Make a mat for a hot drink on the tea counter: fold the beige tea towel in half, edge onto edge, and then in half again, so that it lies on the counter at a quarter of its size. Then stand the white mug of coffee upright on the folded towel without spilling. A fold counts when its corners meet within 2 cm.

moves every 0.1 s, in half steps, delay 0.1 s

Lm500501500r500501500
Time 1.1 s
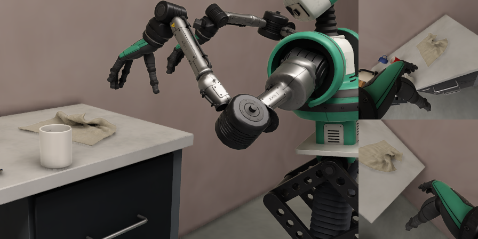C514 R509556646500600500412500548096t515488623i521606624m504606625r487607622l472604602e591516695 L477554555499600500587500451096t515512623i521394624m504394625r487393622l472396602e540560493

R490500499501498502500t500506501i500494501m500494500r500494500l500496502 L491502508t500494501i500506501m500506500r500506500l500504502
R474504496502494507500t500511501i500489501m500488500r500488500l500491504 L479506523t500489501i500511501m500512500r500512500l500509504
R456508493502490509500t500511501i500488501m500488500r500488500 L463512539500498500500t500488501i500512501m500512500r500512500l500508504
R442512491502488513500t500512500i500488500m500488500r500488500 L450518550t500487500i500512500m500512500r500512500
R430512490504486516500t500512500i500489500m500488500r500488500l501495503 L439522557500496500500t500488500i500511500m500512500r500512500l501505503e453500546
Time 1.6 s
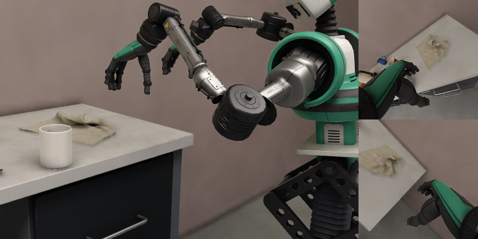C514 R500557645493600501410494543077t515501624i521592626m504593625r488593622l472596606e588518693 L470557563500600500588500452076t515499624i521408626m504407625r488407622l472404606e536553494

R422514489505484518500t500512500i500489500m500488500r500488500l501491503 L432524567502496501500t500488500i500511500m500512500r500512500l501510503
R418516488504482520500t500513500i500489500m500488500r500488500l501486503 L432526576t500487500i500511500m500512500r500512500l500508502
R417516490504480520500t500511500i500489500m500488500r500488500l500484501 L431526577499498502500t500496500i500501500m500501500r500505500l500509501
R417514490504482520500t500510500i500488500m500488500r500488500l500488500 L432524576499496502500t501487498i500506499m500502499r500504500l499506499
R418514488504482522500t500508500i500494500m500495500r500495500l500491500 L432524576t500499500i500504500m500504500r500503500l500499499
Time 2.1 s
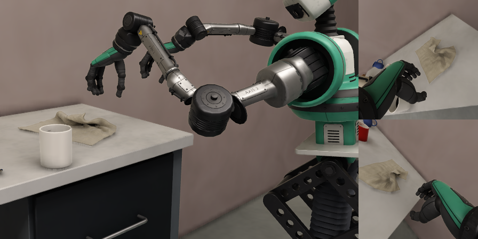C514 R480561642479598503406479529043t515517624i521576626m504576625r488576622l473579609e582522688 L454563579501600500589499454051t515485624i521420626m504419625r488421622l473417611e524559511

R418516488504482522500t500502500i500495500m500496500r500496500 L430526573499496502500t500498500m500505500l500500499
R418516488506482521500t500503500m500498500l500497500 L430526573i500500501m500501500l500503499
R420522489506482521500i500497500 L432530574501496502500t500489499i500505500m500501500
R422530489504480522500t500508498i500495499m500497499 L435536570t500501500i500501500l499500500
R429546491504482520500t500502500i500499500m500499500 L442550562499498502500t500502500m500502500l500501500
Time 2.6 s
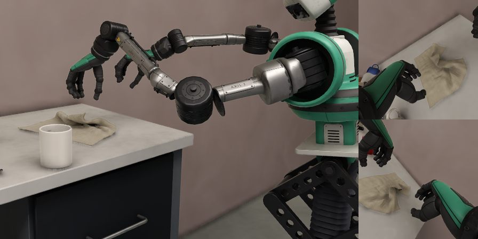C514 R458565639462592502408462512031t515523624i521568626m504570625r488570622l473572609e574529678 L435570598501600500590499457038t515477624i521426626m504423625r488424622l473422609e515558535

R438566492503484518500i500502500 L451562552499498502500
R448574491504488516500t500497501m500501500e481568453 L463566541
R461570492502490513500e486566456 L472562531501498502500
R472558496501492511500 L480552523
R480544498502494509500 L487538517499498502500
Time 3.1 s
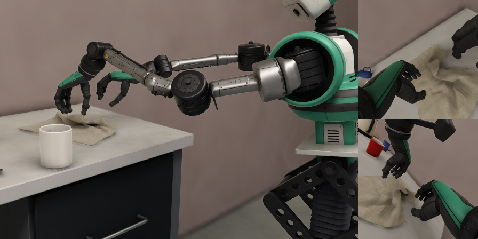C514 R443582636450586499414450500030t515524624i521569625m504569625r488570622l473572609e569543666 L424586609501600500591499458042t515482624i521425626m504425625r488424622l473422609e514556551

R488526498 L493522510
hold
hold
hold
hold
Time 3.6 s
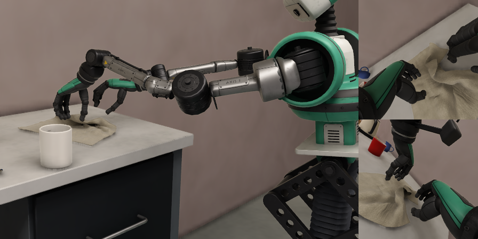C514 R441587636447585499415447498030t515524624i521570625m504569625r488570622l473572609e568548661 L423590611500600500591500459042t515482624i521425626m504425625r488424622l473422609e514557555

R500510500 L500510500
R498524499501498498500 L500524500
R496534499501498496500 L502534501
R496534501499500496500 L502534501
R498528499 L500528500
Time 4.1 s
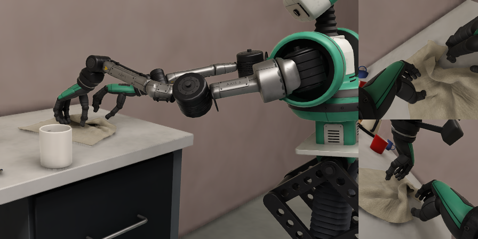C514 R440592636449586498414449497030t515524624i521570625m504569625r488570622l473572609e567549658 L423595611500600500591500459042t515482624i521425626m504425625r488424622l473422609e514559555

R498520499501500498500 L500522500
R498512501 L502514501
R498506499 L502508501
hold
L500500500
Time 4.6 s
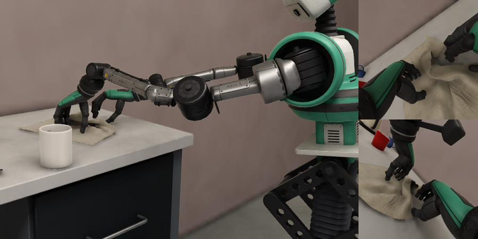C514 R440597636450587498414450497030t515524624i521570625m504569625r488570622l473572609e567552652 L423600611500600500591500459042t515482624i521425626m504425625r488424622l473422609e515561555

hold
R498500499
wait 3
Li500499499
L500500500
R500502500 L500502500
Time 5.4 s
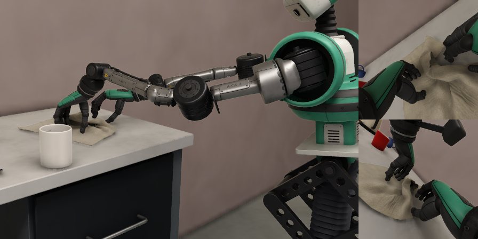C514 R440597636450587498414450497030t515525624i521570625m504569625r488570622l473572609e567552651 L423600611500600500591500459042t515482624i521425625m504425625r488424622l473422609e515561555

R500504500 L500504500
R500504500
L500504500i500500501
hold
Rt500498500
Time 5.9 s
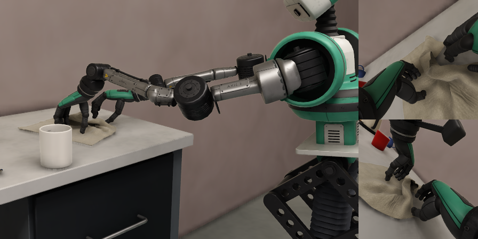C514 R440597636450586498414450497029t515526624i521570625m504569625r488570622l473572609e567552650 L423600611499600500591500459042t515482624i521424625m504425625r488424622l473422609e515561555

hold
R504504501501502498500t499497500 L502506499501500498500
R512506502499506498500 L507506496
R522508504499508496500 L512506495
R530508505499510496500t500494501 L517508493
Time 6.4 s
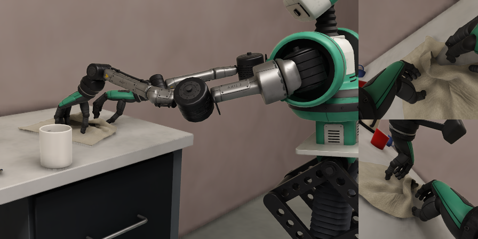C514 R441597636451587499413451499027t515528623i521570625m504569625r488570622l473572609e567552654 L423600611499600501591501459043t515482624i521424626m504425625r488424622l473422609e515562554

R536512505500514494500 L522508490i500502500
R543514504500518492500t500491502 L524508488
R550518500499520489500t499489503 L527508487
R555520498499520489500t499486503 L527508487
R556522496499520489500t499483503 L529508488i501503499
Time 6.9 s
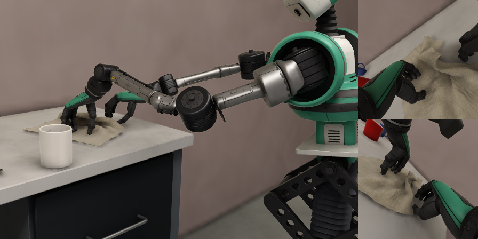C514 R453599637457590506411457513020t516534622i521570625m504569625r488570622l473572609e570551668 L430600608499600501591501459042t515482624i521424626m504425625r488424622l473422609e517566547

R556524494497518489500t499479504 L529508488
R557526490497518489500t498477504 L527508487i500502500
R558528488497520489500t498473504 L525508487
R558528486498520487500t498469504 L526508489t499501501
R559530484498518487500t498466504 L526510489
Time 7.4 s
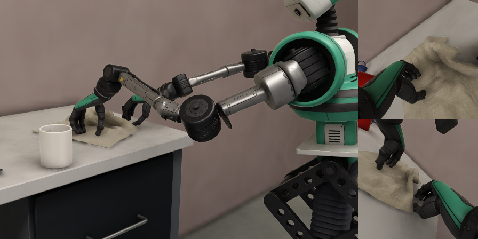C514 R467599635465593510412463529017t516538621i521570625m504569625r488570622l473572609e573550675 L437600605499600501591501459042t515481624i521425625m504425625r488424622l473422609e519571539

R559530484498518487500t497463504 L524510488
R555530485497518489500t497461503 L522510488
R548530485497514489500t497458503 L520510489
R544530486499512489500t496457502 L517510493t500503500
R535528487499510489500t496456501 L512510493
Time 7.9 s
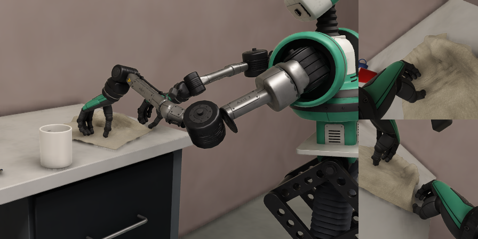C514 R482599631473596512415471544021t517534623i521570625m504569625r488570622l473572609e574550677 L444600602499600501591501459040t515480625i521425625m504425625r488424622l473422609e522573532

R528528492498508491500t496456500 L510510495
R518530495t496459499 L505510497t501502500
hold
Rt497466499
hold
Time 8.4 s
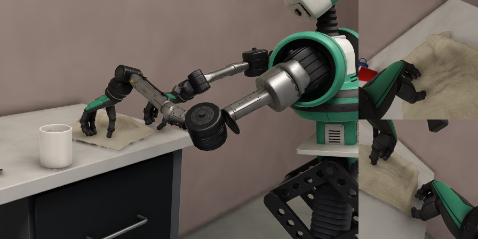C514 R485598630476596512416473548030t516524623i521570625m504569625r488570622l473572609e574550677 L445600602499600501591501459043t515483624i521425625m504425625r488424622l473422609e523574530

Rt497470500
Rt497472500
Rt497474500 Li501500500
Rt497475500 Lt501500500
Rt497476501
Rt497477501
Rt497478501 Li499500500
Rt497478501 Lt500499500
Rt497479502
R502530501t497480502
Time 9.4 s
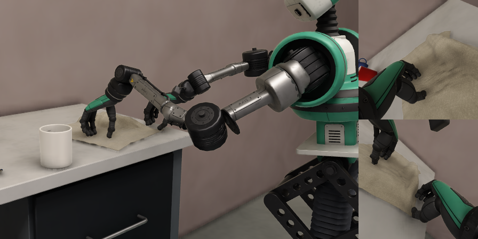C514 R486599630477597511416474548030t516525622i521570625m504569625r488570622l473572609e574550677 L446600602499600501591501459043t515482624i521425625m504425625r488424622l473422609e523574530

hold
Rt498480503 Lm500500501
Rt498481503
hold
Rt498480503
R501528502 L498504501m500499500
R499524502502496499500 L496486505
R499522502500490500500 L492466512
R501522502492482506500 L488446526502502501500
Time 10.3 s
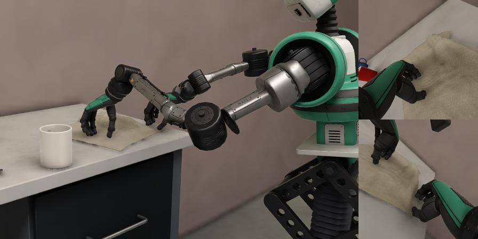C514 R486599629477597511415474547028t515526623i521570625m504569625r488570622l473572609e574550677 L446599602500600500591500459042t515482624i521425625m504424625r488424622l473422609e522573531

R503524503484474510500t499481503 L487446544503506505500
R503524503482470511500 L484460566505512510500m500501500
R503524503481470509500 L482478582509518513500
R502526501479470508500 L480488588511520514500
R500528500479470506500 L480492588511520514500
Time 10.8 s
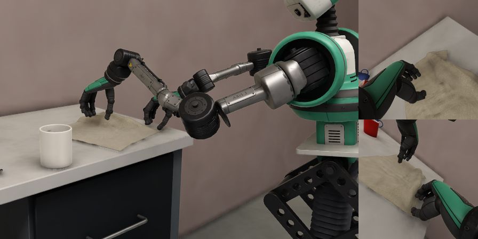C514 R485598629468595493409472531029t516525625i521570625m504569625r488570622l473572609e581551688 L442587616494600504587507452042t515482624i521425625m504425625r488424622l473422609e518569541

R500528500482472505500 L480492588511520514500
R501530498484478504500t499482501 L480492588511520514500
R501530498489486503500 L480496588511518514500
R501528498493492502500 L481504586511518514500
L483518576511518514500
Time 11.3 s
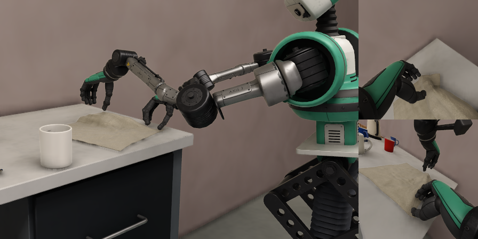C514 R485598629467590471406471515030t515525625i521570625m504569625r488570622l473572609e588552695 L437584640484598515575522438042t515482624i521425625m504425625r488424622l473422609e517566557

L487528563509516513500
Rt499482500 L491530545507510511500
L493522529507506506500
L494512513503504503500
Rt498483501
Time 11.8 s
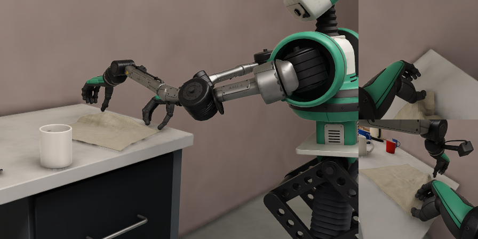C514 R485598629467590470406470514030t516524624i521570625m504569625r488570622l473572609e589552695 L434589655477594524565533431042t515482624i521425625m504425625r488424622l473422609e519564568

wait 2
Rt498484502
hold
L496506499
Rt498484502 L494506500
Rt498484502
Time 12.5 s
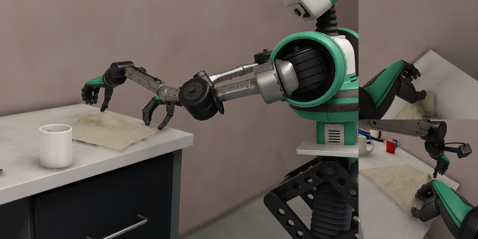C514 R485598629467590470406470514030t515525624i521570625m504569625r488570622l473572609e589552695 L434590655477594524564534431042t515482624i521425625m504425625r488424622l473422609e519564568

hold
hold
R501524496t498484502 L498508499
R502518499 L498522499
R502514499 L496532499
R502514499t498484501 L496534499
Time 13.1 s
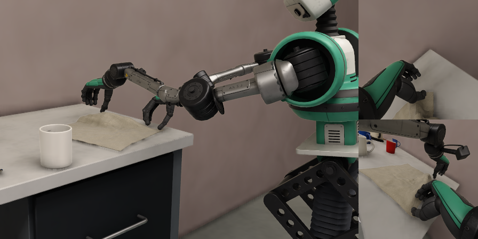C514 R485598629467590470406470514029t515525625i521570625m504569625r488570622l473572609e589552696 L434592655477594524564534431042t515482624i521425625m504425625r488424622l473422609e520565569

R502512499 L498530499
R504512499 L500524500
L499516502
L499512502
Rt497487500 L499512502t500502500
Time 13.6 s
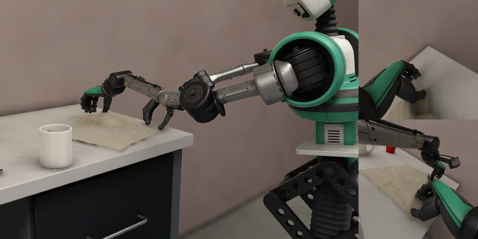C514 R486598629467590470406470514032t516523625i521570625m504569625r488570622l473572609e589552696 L433597655477594525564534431040t515480624i521425625m504425625r488424622l473422609e520566569

R500512500t497488500
Rt497489500
Lt501503501
Rt496491500 Lt501504501
Rt496492500
hold
Rt496493501 Lt501505501
R502510501t496494501 L499512504
Rt496495501 L499512510504498501500
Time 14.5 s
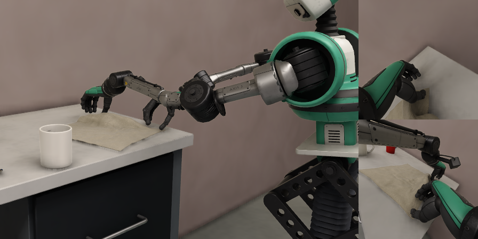C514 R486598629467590470406470514033t515521624i521570625m504569625r488570622l473572609e589552696 L433597656477594525564534431040t514480624i521425625m504425625r488424622l473422609e520566570

R503512503 L499512518505496504500t502505501
R505512504t496495501 L499512523505496506500
R505510506 L496512528507496506500
R505510506 L493512531508496507500
R507510506 L490512528508494509500
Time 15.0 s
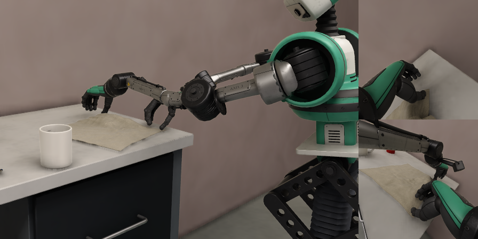C514 R487598629467589470406470514030t516525625i521570625m504569625r488570622l473572609e590552696 L433597661472592529564540435042t514482625i521425625m504425625r488424622l473422609e521565573

R507510504 L486512525506494508500t503505500
R505510504 L486514519505496506500
R503510503t496492500 L490514514505496504500
R503510503 L491512508
hold
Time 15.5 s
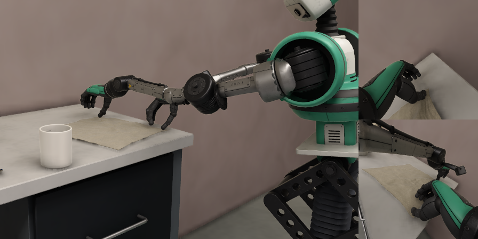C514 R488598630467589470406470514029t515525624i521570625m504569625r488570622l473572609e591552697 L430596666467589532565546439042t516481624i521425625m504425625r488424622l473422609e523562579

hold
hold
R501498504t496487501i500504500m500504501r500504500l500504500 L502496494t500504501
R502486507t496484500i500506500m500506500r500506500l500506500 L505476485
R500472508501502498500t497485500 L506456466498498499500
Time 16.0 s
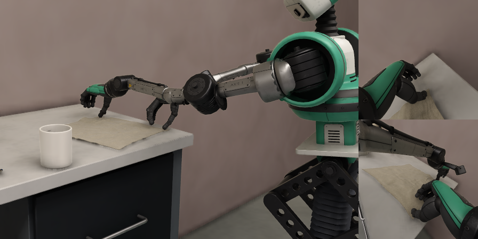C514 R489597630468590470406471515037t513519625i521572626m504571625r488572622l473574609e591552698 L430596666467589532565546439045t516485625i521425625m504425625r488424622l473422609e523562579

R499464510501502498500t500494500 L507444448497496497500t499498500
R495466511501504496500t503505500m500501500 L506456423493494489500t499496499
R493476510502506494500t503508500 L501474406490492484500
R489480509502508492500t503508500 L497484397489492482500
R488484511502508492500 L495486396487490481500
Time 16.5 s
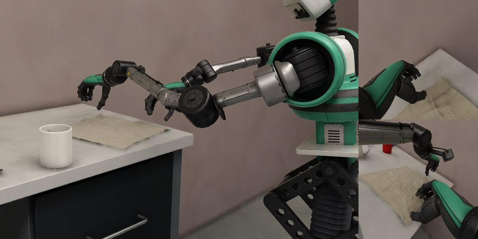C514 R488590633470591472405474518045t514515624i521575626m504575625r488576622l473578609e591547699 L431585647472593525571538441042t515482624i521425625m504425625r488424622l473422609e520568563

R486484511504508493500 L498488395487490481500
R483490514504510493500 L500492396487490481500
R465496519504516487500 L500504396486490483500e494492442
R446504526506522481500 L499518398486492483500
R435512531509524478500 L499528398489492482500
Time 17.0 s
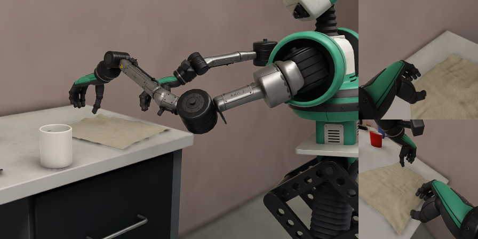C514 R481588638476595478405483528042t515518624i521575626m504575625r488576622l473578609e586542695 L432584619485598512581519445042t515482624i521425625m504425625r488424622l473422609e518568547

R432518532509524476500 L498530401489492482500
R437518529508524479500 L500528410489492486500
R446514526507522483500 L502524423491492489500
R461510520506516487500 L501518440493494489500
R471508514505512491500 L501512456494496492500
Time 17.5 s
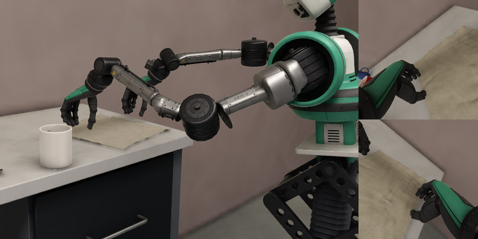C514 R466592645492599487411499546042t515518624i521575626m504575625r488576622l473578609e572540675 L432592595497600502586504450042t515482624i521425625m504425625r488424622l473422609e519569534

L501508477
R495502503502502499500
L502498501
hold
L502500501
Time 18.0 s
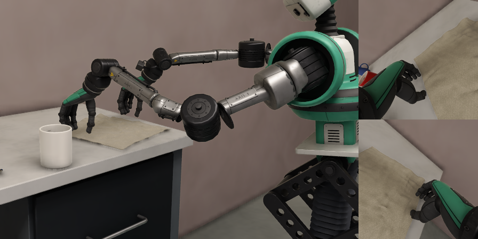C514 R463593647495599490413501549042t515518624i521575626m504575625r488576622l473578609e569541666 L432593591500600500587501451042t515482624i521425625m504425625r488424622l473422609e520568532

R499506496 L505506506
R500512494 L509510511
R498518491499498502500 L514514517498498499500
R497518491 L516516517
R498520491 L514518517
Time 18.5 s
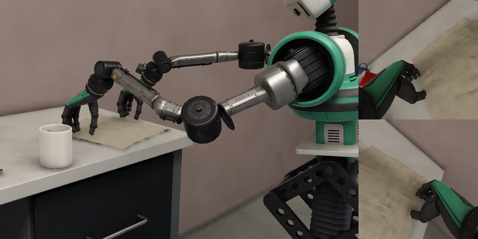C514 R463596645494599489413500549042t515518624i521575626m504575625r488576622l473578609e569542666 L434596593500600500587500451042t515482624i521425625m504425625r488424622l473422609e520570532

R500520494 L511520512
R499520498 L507518506
R498518499 L503518503
R501514498 L500514500
R502512499 L500512500
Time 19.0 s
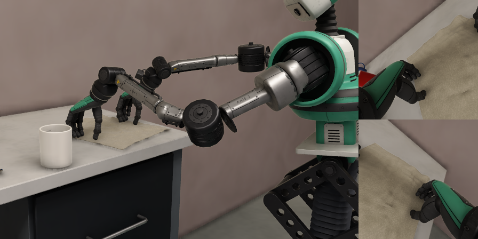C514 R462599644493599490413499549042t515518624i521576626m504574624r488576622l473578609e568544664 L436600596499600500587501452042t515482624i520425625m504425625r488424622l473422609e521572532

Rm500501502 Li501500500m500499500
Rt500499500m500501502
L500512500
Lt500500501
Rt500502500i500497500m500499502r500497500l500498500 Lt500498501i500502501m500502501r500503500l500504500
R500510500t500504500i500495500m500497501r500495500l500495500 Lt500496500i500504500m500504500r500505500l500506500
Ri500495500m500496501r500495500 L498510499t500495500i500505500m500505500r500505500
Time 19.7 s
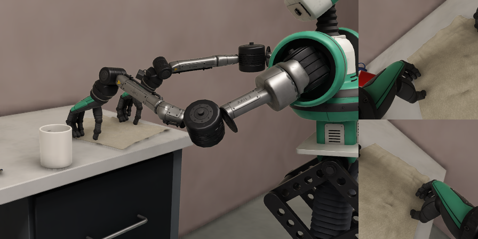C514 R462599644493599490413498549040t515519624i521574626m504574625r488574622l473577609e568544664 L436600596499600500588501452041t515481625i521425626m504426625r488425622l473424609e522572532

R501508498t500504500i500495500m500496501r500495500l500495500 Lt500494500i500506500m500505500r500505500l500505500
R501508498t500504500i500495500m500496501r500495500l500495500 Lm500505500r500505500l500505500
Rt500504500i500494500m500496501r500495500l500495500 Lt500495500i500505500m500505500r500505500l500505500
Rt499504500i500494500m499496501r500495500l500495500 L501510498t500494500i500506500m500505500r500505500l500505500
Rt499504500i500494500m499496501r500495500l500495500 Lt500494500i500506500m500505500r500505500l500505500
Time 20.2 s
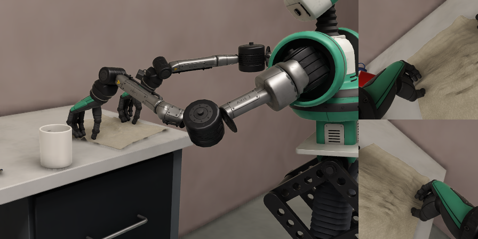C514 R462599644493599490413499549027t516525624i521566626m505568625r488566622l472568609e568544664 L436600596499600500587501452028t515475625i521432626m504433625r488434622l472433609e521572532

Rt500505500i500494500m500496501r500495500l500495500 Lt500494500i500506500m500505500r500505500l500505500
R500508500t500505500i500494500m500496501r500495500l500495500 Lt500494500i500506500m500505500r500505500l500505500
Rt500505500i500494500m500496501r500495500l500495500 Lt500494500i500506500m500505500r500505500l500504500
Rt500505500i500494500m500496501r500495500l500495500 Lt501494500i500506500m500505500r500505500l500505500
Rt500506500i500494500m500501500r500494500l500494500 Lt501494500i500506500m500505500r500505500l500505500
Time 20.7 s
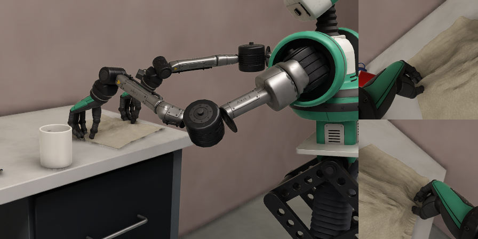C514 R462599644493599490413499549014t515530625i521557626m504562625r488559622l472561609e568544664 L436600596499600500587501452011t514467625i521441626m504441625r488441622l472440609e522572532

R500508500t499506499i500493499m500502500r500494500l500494500 L500508500t500494500i500506500m500505500r500505500l500505500
Rt499506500i500493499r500494500l500494500 Lt500494499i500506499m500505500r500505500l500505500
Rt499506500r500494500l501494500 Lt500493499i500507499m500505500r500506500l500505500
Ri500496499r500494499l501495500 L499510498t500492499i500507499m500505500r500506500l500505500
Rt500507498i499495499m500500501r500499499l501499500 Lt500496499i500502499m500506499
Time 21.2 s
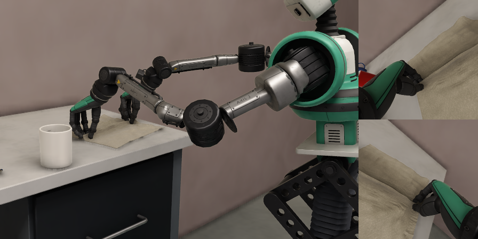C514 R462599644494599490413499549005t515536625i521550626m504562625r487550622l472552610e568544664 L436600596499600500587501452001t515463626i521447626m504447626r488449622l472448609e521572532

Rt501519493i498489495m500496499r500500499 Lt500494498i500504498m500502499
R498508499t503529487i498483492m500493498l500501500 Lt501482494i499510497m500505498
Rt504532485i498481491m500493497r500499500 L501510498t503470488i499515494m501507496
Lt504463483i498518492m501509495
Rt504530486
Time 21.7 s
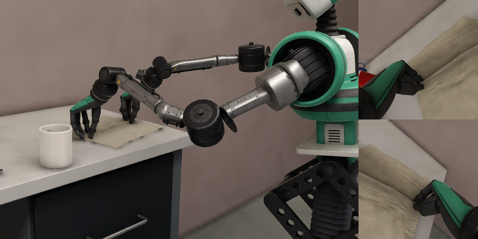C514 R462599644494599489413500549000t515539624i521551626m504556623r487550622l473551609e568544664 L436600596499600500587501452000t516463626i525449626m504448626r488452622l472451609e521572532

hold
L498508499
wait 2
R498496501 L498498499
R498484499 L498486499501500498500
R498472499 L498472501
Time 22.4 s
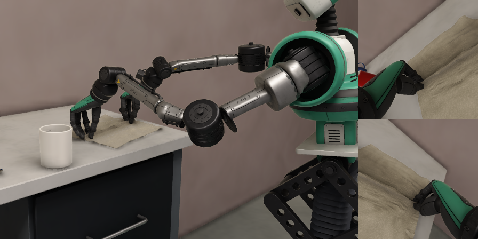C514 R462599644494599489413500549000t515539624i522552626m504556623r487549622l473551609e568544664 L437600596500600499587500452000t516462626i522449626m505448626r488452622l472451609e521572532

R501464498 L500464500
R502466499 L502464501500498500500
R500472500 L502472501
R500484500 L502486501
hold
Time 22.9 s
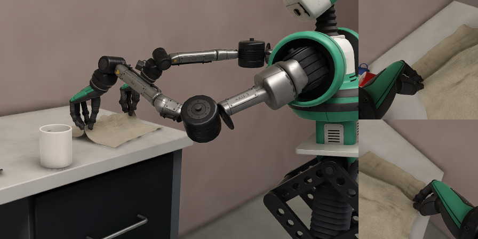C514 R462592644494599490413500549000t515540624i522552626m504557623r487549622l473551609e568540664 L436592596500600500588500452000t516462626i522449626m505448626r488452622l472451609e520569533

R500500500
R500500500500498500500 L500498500
hold
hold
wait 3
L504498499
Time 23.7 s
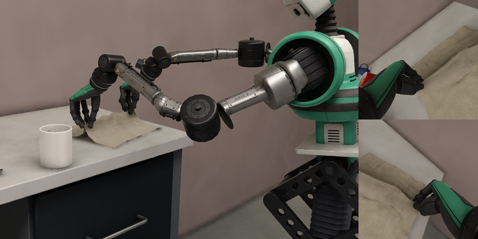C514 R462591644494599489412500548000t515540624i522552626m504557623r487549622l473551609e568540665 L436591596500600500588500452000t516462626i522449626m505448626r488452622l472451609e520569533

hold
hold
hold
R499482502498502501500 L499482502
R497462503497502503500 L497462503501502502500
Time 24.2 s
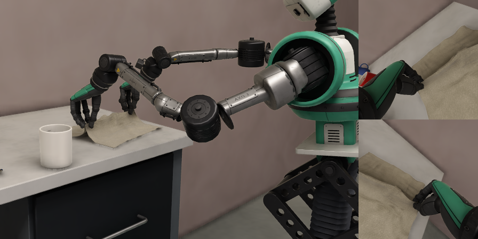C514 R462591644494599489412500548000t515540624i522552626m504557623r487549622l473551609e568540665 L437591596501600500588499452000t516462626i522449626m505448626r488452622l472451609e520569533

R496444505496500507500 L496442507503502505500
R496436505497500510500 L494434507505500506500
R495424509498500512500 L493424508504500507500
R493422510498500512500 L491420508505500510500
R491428508500500513500 L491426508505500512500
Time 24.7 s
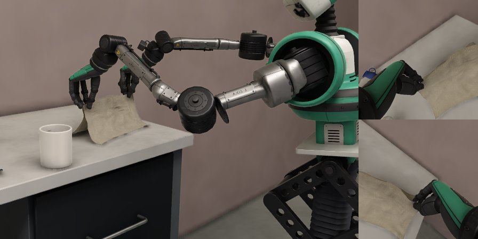C514 R460572646485598487413493548000t515540624i522552626m504557623r487549622l473551609e570532669 L435572598494600504587507452000t516462626i522449626m505448626r488452622l472451609e517563536

R492438506500500513500 L492440506505500510500
R494454507499500510500 L494454505504500507500
R499468504500500506500 L497466503505500506500
R509488497503500505500 L509486498503500505500
R520502489503500505500 L520504489503500505500
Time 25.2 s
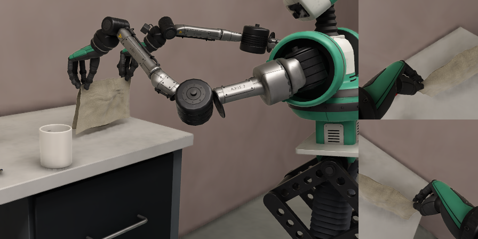C514 R459561647477597487414486548000t515540624i522552626m504557623r487549622l473551609e571528671 L433561599488599507587514452000t516462626i522449626m505448626r488452622l472451609e515560537

R532512483504500507500 L533516481504500507500
R541518475505500510500 L541518475505500510500
R551524469507498512500 L550524471507500511500
R555530469507498512500 L555530469509500513500
R557536469507500512500 L556538467509500513500e553526414
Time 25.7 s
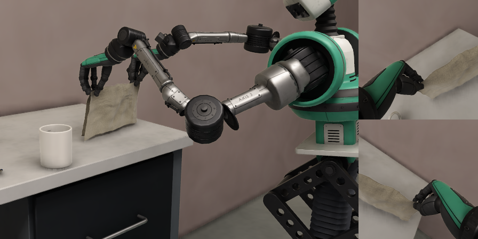C514 R469566641469595492415476547000t515540624i522552626m504557623r487549622l473551609e576528681 L443566594479597512585524453000t516462626i522449626m505448626r488452622l472451609e521567524

R555542469507500512500 L555542469509500513500
R553546468508500515500 L553546470509500513500
R551550469508500515500 L550550471506500514500
R550552471509500513500e502530507 L548554473507500512500
R547554474508500509500e499532502 L547554474507500511500
